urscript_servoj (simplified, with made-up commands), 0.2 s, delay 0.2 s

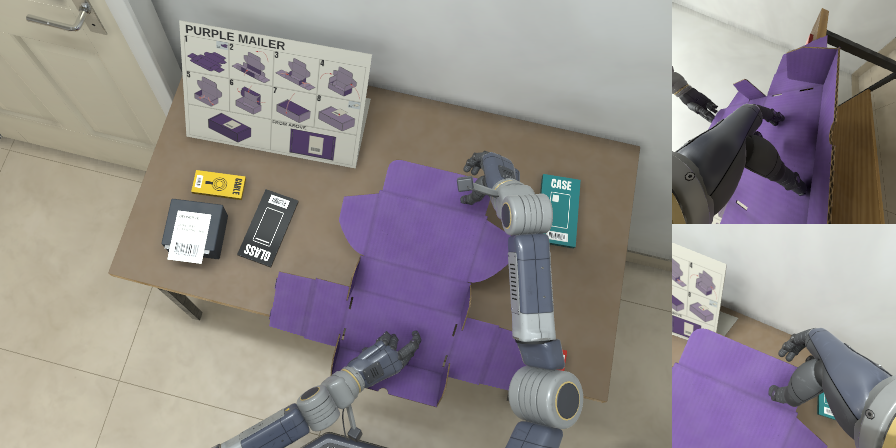R joints 5 91 -52 28 60 -67 25, 755 -65 1044, 0 34 -94, 100 -1 0, 49, tips 15 14 125, 23 78 125, 6 78 125, -10 40 66, -21 39 60. L joints 85 22 -128 110 -6 -28 -9, 448 2 799, 66 -5 -75, -40 82 -41, 96, tips 15 13 123, 23 -106 124, 6 -106 125, -10 -40 66, -22 -39 60. Torso joints 519. Base. Camera 212 52 2279, 30 9 -95, 26 -97 -1
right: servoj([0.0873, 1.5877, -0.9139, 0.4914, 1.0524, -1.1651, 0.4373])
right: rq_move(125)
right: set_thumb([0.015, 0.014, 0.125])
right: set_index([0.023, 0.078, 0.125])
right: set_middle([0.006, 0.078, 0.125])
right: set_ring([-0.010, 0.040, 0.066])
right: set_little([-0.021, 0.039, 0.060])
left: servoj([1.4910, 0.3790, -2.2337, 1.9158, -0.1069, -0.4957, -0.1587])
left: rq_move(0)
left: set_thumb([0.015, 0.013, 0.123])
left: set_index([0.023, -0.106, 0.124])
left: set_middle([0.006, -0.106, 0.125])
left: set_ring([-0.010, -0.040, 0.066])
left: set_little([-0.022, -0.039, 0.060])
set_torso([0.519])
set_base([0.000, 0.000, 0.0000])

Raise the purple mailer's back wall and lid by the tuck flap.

right: servoj([0.1627, 1.5306, -0.9208, 0.6862, 1.0228, -1.2129, 0.5324])
right: rq_move(151)
right: set_thumb([0.015, 0.021, 0.125])
right: set_index([0.023, 0.077, 0.125])
right: set_middle([0.006, 0.071, 0.125])
left: servoj([1.1508, 0.3717, -1.8266, 1.8921, 0.2241, -0.7505, -0.2947])
left: rq_move(19)
left: set_thumb([0.017, 0.004, 0.126])
left: set_index([0.023, -0.106, 0.125])
left: set_middle([0.007, -0.103, 0.126])
left: set_little([-0.021, -0.039, 0.060])
set_base([0.000, 0.000, 0.0002])
